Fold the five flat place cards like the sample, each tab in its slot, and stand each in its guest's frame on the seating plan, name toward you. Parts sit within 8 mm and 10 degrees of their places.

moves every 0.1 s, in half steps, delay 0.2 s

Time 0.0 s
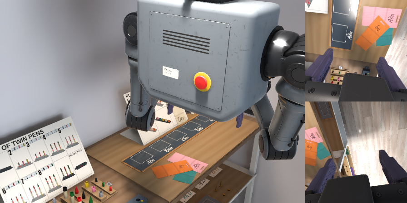C525 R602673552500600500576500435094e594634463 L511677605500600500576500435094e490641520

hold
B502501500
B507502500
B515504500
B522507500
B529509500
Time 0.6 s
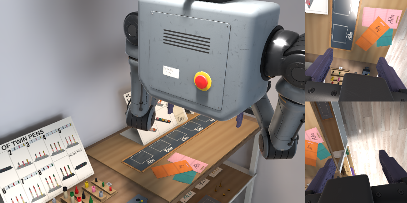C525 R603673553500600500576500435094e595634465 L512677607500600500576500435094e490641521

B536511500
B542512501
B547514501
B552516500
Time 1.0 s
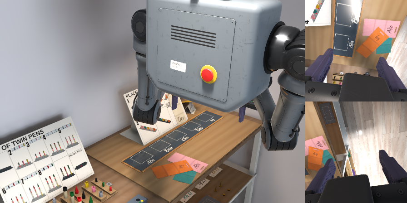C525 R608673564500600500576500435094e600634476 L517677618500600500576500435094e495641533

B557517500
B560518500
B562519500
B565520501
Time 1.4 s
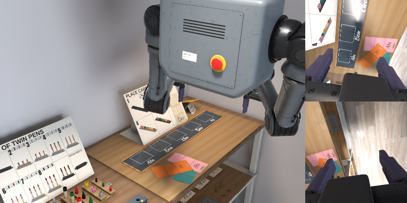C525 R619673590500600500576500435094e610634498 L528677643500600500576500435094e505641555

B567520501
B567520500
B567520500
B566520501
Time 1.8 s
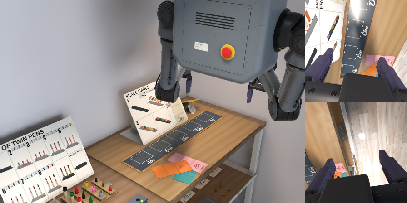C525 R631673618500600500576500435094e622634526 L540677671500600500576500435094e517641582

B564519501
B561518500
B558518500
B554517500
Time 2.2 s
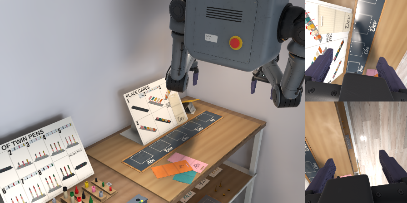C525 R643673646500600500576500435094e634634554 L552677699500600500576500435094e529641610

B549515500
B544513500
B538511501
B532509501
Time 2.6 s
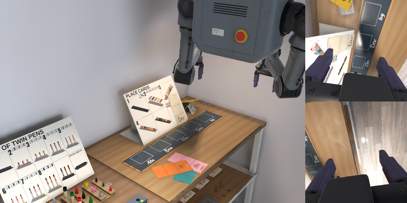C525 R652673666500600500576500435094e644634578 L561677719500600500576500435094e539641634

B525508500
B518506500
B510503500
hold
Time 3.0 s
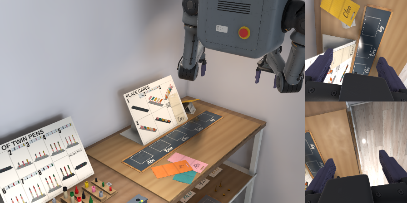C525 R658673680500600500576500435094e650634592 L567677733500600500576500435094e545641648

hold
hold
hold
hold
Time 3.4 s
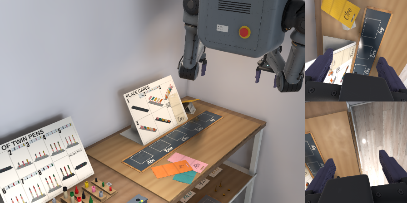C525 R659673682500600500576500435094e651634594 L568677735500600500576500435094e547641650

R500500500500500500460 L501500499
R499502499503500497460 L507506493500506500500
R498506496507502493460 L515514486500514500500
R495512490513504488500 L528526472500528500500
R494516486523504483500 L541536454500542500500
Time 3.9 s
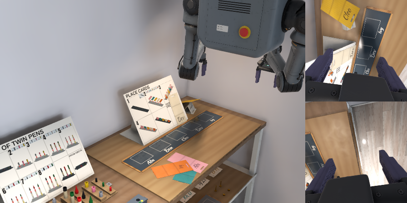C525 R659673682501600501576500435094e651634593 L568677735500600500575500434094e547641649

R490522481531504480460 L553550432500558500500
R487526478538504478460 L559560416500570500500
R485526478541502481466 L557564406500574500500
R482526478542500486500 L553562402500574500500
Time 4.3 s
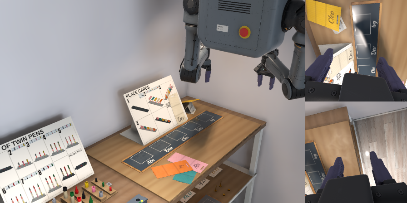C525 R658677680513598517574502433049e656638582 L577685725500600500551500414094e548642640

R479526479544496493500 L544558397500574500500
R477524477544492496500 L535556392499574499500
R476524476541490502500 L525554385499574499500
R477524477540488506500 L519550386500574497500
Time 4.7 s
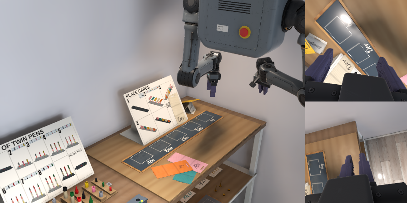C525 R654683675523585547575515435015e668639564 L589699703499600500496500400094e543641625

R474524475539484511500 L508548383500574500500
R473522476536482516500e520484429 L499546384500574500500
R472524475534480522500e528480445 L489542383499576499500
R470524473531478525500 L484540383499574499500
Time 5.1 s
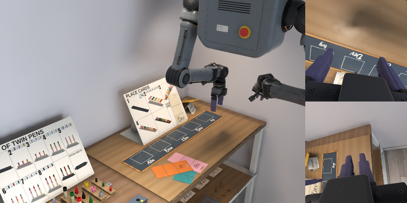C525 R648688669515568572579536450015e669638546 L593710677499600500442500419094e528638618

R470526471526476528500 L474538383500574500500e422472572
R472524472522474533500 L464536384500576500500
R473524470518474537500 L457534386499576499500
R473526470515474540500 L450534391499574499500
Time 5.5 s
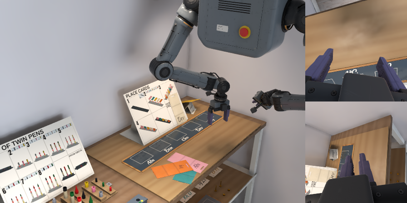C525 R642692664495552585577557471015e675634536 L591719654500600500410500457094e509632629

R471526469511472542500 L442534394500574500500
R471524466505470545500 L433534398500574500500e516496566
R474524466503470548500 L425534404500574500500e521502543
R474524466500472548500 L418532408500574500500
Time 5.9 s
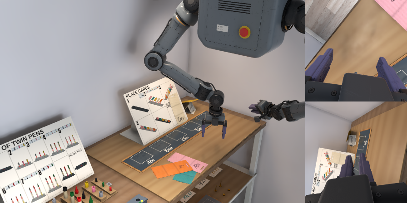C525 R636698657465534587561579493015e679632536 L581726628500600500401500514094e505628651

R473522468496472547500 L416532423500574500500
R476518470494474543500 L420530434499572501500
R483514477493480534500 L434526451499562501500
R486512482493484529500 L446522465500548500500
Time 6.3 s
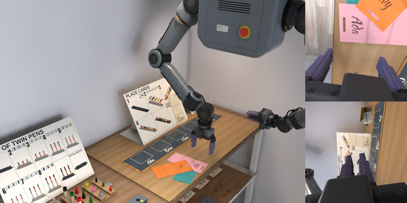C525 R629703649438516577529596504015e681633544 L564733607500600500425500566094e510629659

R491508489495488520500 L462516479500532500500
R494504495496494510500 L475508489500520500500
L490504496
R500502497499498501500 L497500497499502501500
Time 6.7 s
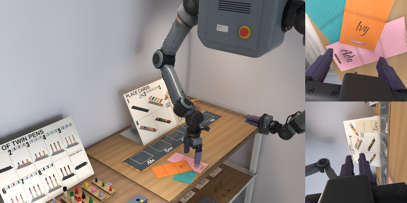C525 R626706644425501566502600501015e679635555 L550739597500600500461500592094e515631659

hold
hold
hold
hold
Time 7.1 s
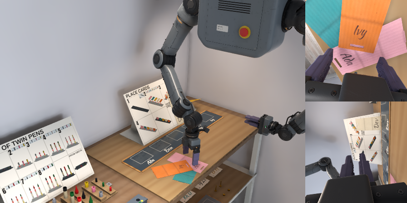C525 R625706643424500565500600500015e679635556 L549740597500600500465500594094e515631660

L500500497
R499500499
hold
hold
hold
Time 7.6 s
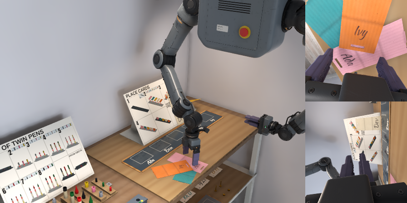C525 R625706643424500565500600500015e679635556 L548740596500600500465500594094e515632659

L494514500
L490528499501500499500
L493532499
L497532500
L500524503
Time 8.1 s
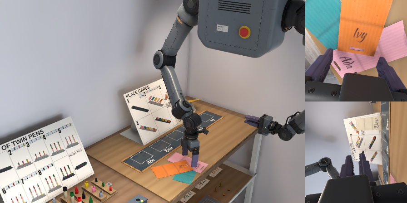C525 R625706643424500565500600500015e679635556 L547743596500600501465500594094e516632658

L500514500
L500508500
L500504500
L500504500
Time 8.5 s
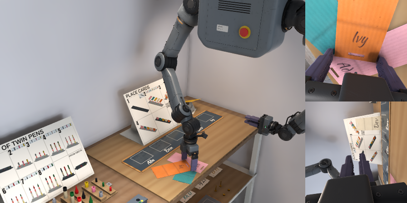C525 R625706643424500565500600500015e679635556 L547748596500600501465499594094e517634655

L500504500501500501497
hold
R500500500 L500504500500500500500
hold
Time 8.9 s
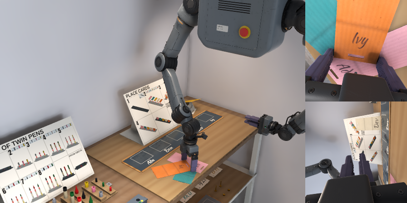C525 R625706643424500565500600500015e679635556 L547749596500600501465499594094e518634655

hold
L500504500501500501497
hold
hold
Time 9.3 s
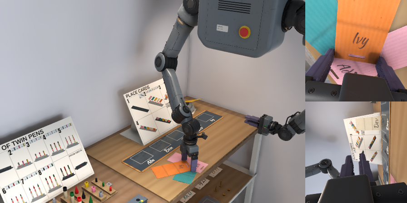C525 R625706643424500565500600500015e679635556 L547749596500600500465500594091e517634655

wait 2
L500496503
L501488501500500500500
L501472501
L502458504
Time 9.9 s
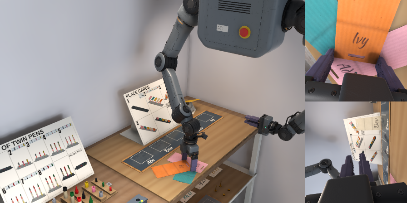C525 R625706643424500565500600500015e679635556 L547748596500600500465500594090e517634655

L508444515500494500500
L514434526500484500500e471474533
L515432540500466500500
L514436553500450500500
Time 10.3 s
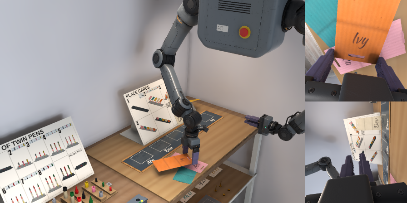C525 R625706643424500565500600500015e679635556 L549738598500600500462500592090e515631660

L512444567500432500500
L506450575500416500500
L498456574500410500500
L498462568500410500500
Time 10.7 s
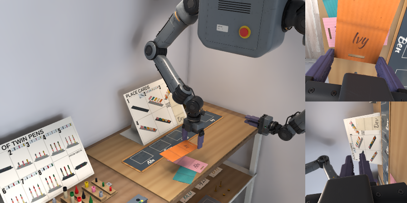C525 R625706643424500565500600500015e679635556 L551726609500600500432500573090e504622667

L498466560500412500500
L497470551500412500500
L498476541501410501500
L500478533501410501500
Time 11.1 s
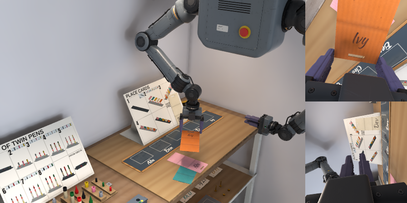C525 R625706643424500565500600500015e679635556 L551716625500600500400500505090e492610669

L505480521500412500500
L508484512500412500500
L516486503500410500500
L524488497500410500500
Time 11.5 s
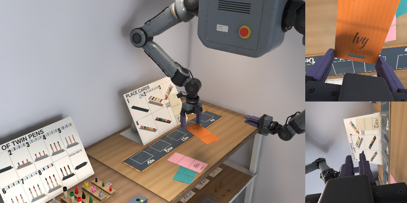C525 R625706643424500565500600500015e679635556 L551711631500600500419500441090e486604667

L535490491500412500500
L543490488500412500500
L553492486500412500500
L561494485500410500500
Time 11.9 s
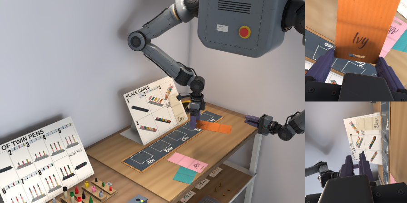C525 R625706643424500565500600500015e679635556 L557708630500600500476500403090e484606658

R493500499 L570496485501410501500
R482500502 L573496485501416501500
R468500512 L567496488501428499500
R459500522 L555498493501444499500
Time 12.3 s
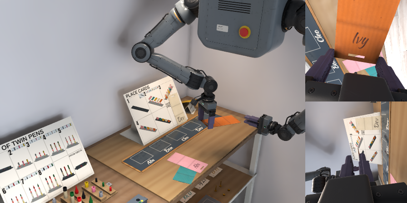C525 R624706643424500565500600500015e679635556 L572707627500600500543500410090e489616642

R460500523500500497500 L537500498500462500500
R470500522 L524500500500478500500
R480500514 L511500499500490500500
R489500509500500500484
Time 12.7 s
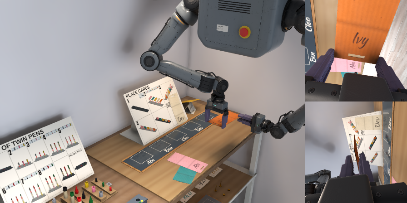C525 R616706647424501565501600500015e675637558 L582706626500600500574500433090e499626639

R495500503
hold
hold
hold
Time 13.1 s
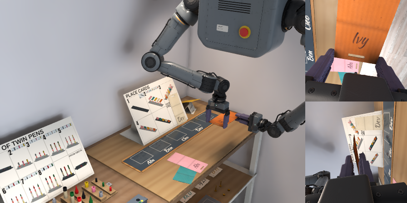C525 R614706649424501565501600500015e673637559 L583706626500600500576500435090e501627639

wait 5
L501500501
hold
hold
hold
L500500500500498500504
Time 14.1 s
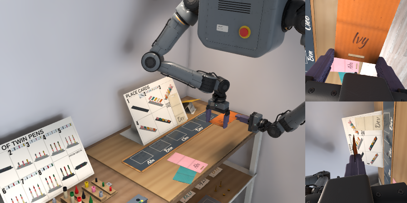C525 R614706649424501565501600500000e673637559 L583706626500600500576500435090e501627639

hold
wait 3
L500500500500500500500
R503498505
R511494512503500500500
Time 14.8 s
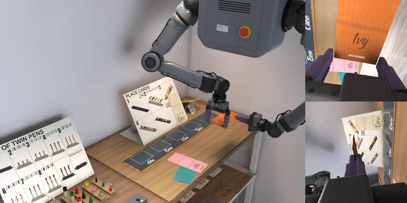C525 R613706649424501565501600500000e673637559 L583706626500600500576500435094e501627638

R512492513
R508496509
L500500500500500500491
hold
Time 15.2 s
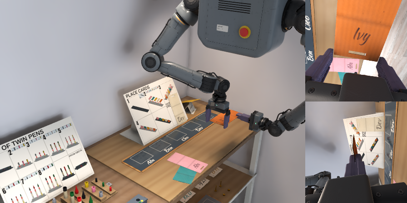C525 R615705651424500565501600501000e674637560 L583706626500600500576500435094e501627638

hold
hold
hold
hold
L500500500500500500493
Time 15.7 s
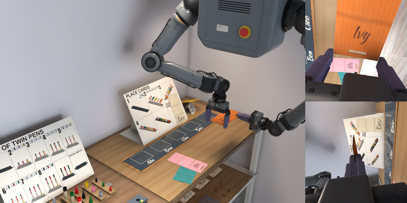C525 R615705651424500565501600501000e674637561 L583706626500600500576500435089e501627638

hold
R500498500504500496500
R500494500511500491500
R500488500520500483500
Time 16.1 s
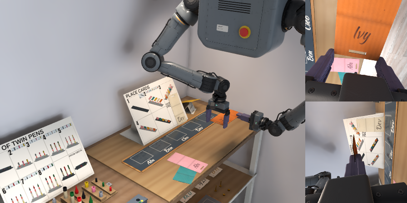C525 R615705651424500565501600501000e674637561 L583706626500600500576500435089e501627638

R500482500534500471500
R500474497549500458500
R497470495565500445500e534486480
R491468489574500438500e537484482 L499500499
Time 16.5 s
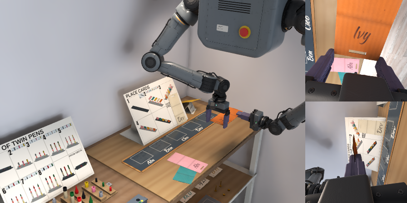C525 R615703651424500565515597517000e676636559 L583706626500600500576500435089e501627638

R489468488577500435500e535482485
R486470482578500433500e531482490
R483474480578500433500e527484494
R482480478578500433500e524486497
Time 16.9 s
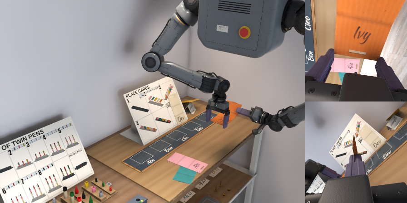C525 R614697649424500565548567556000e684633555 L583706626500600500576500435089e501627639

R480484477578500433500e521488503
R482488476578500433500
R480492474578498433500
R477496474578498433500
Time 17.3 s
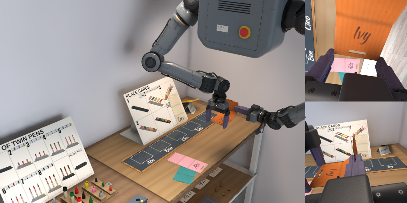C525 R609691644424500565565485575000e689630554 L583707626500600500576500435089e501627639

R477498474578498433500
R479502473578498433500
R479506473577498432500
R479508473577498432500e499500526
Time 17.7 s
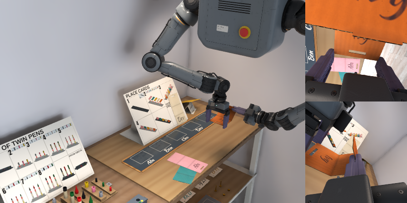C525 R605690639425500566538419544000e692628556 L583707626499600500576501435089e501627640

R479510473577498432500
R480514474574498435500
R480518477569498441500
R483520480559498446500
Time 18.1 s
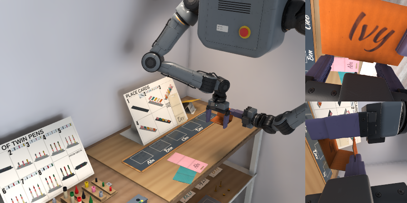C525 R600691633425500566489401487000e691628560 L583707626500600500576500435089e501627638

R488518484547498456500
R492514488534498468500e490506499
R495512493521498479500
R498508496509498490500
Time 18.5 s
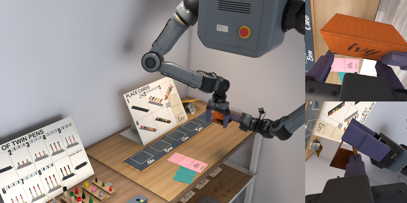C525 R597694629425500566456426449000e687630563 L583706626500600500576500435089e501627638

R501504499503498497500
R501500499
R500500500499500499500
hold
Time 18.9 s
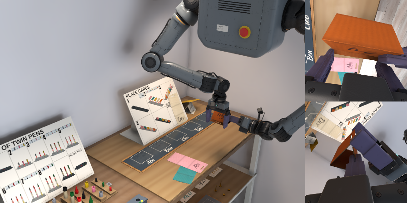C525 R596697628424499565448440439000e686631563 L583706626500600500576500435089e501627638

hold
R500504497507498493500
R498506496513498488500
R497508495515500486500
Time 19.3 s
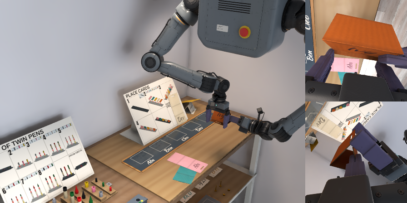C525 R595696628424500565448440439000e686631563 L583706626500600500576500435089e501627638

R497508495512500487500e498502490
R500504497508500491500e502500489
hold
hold
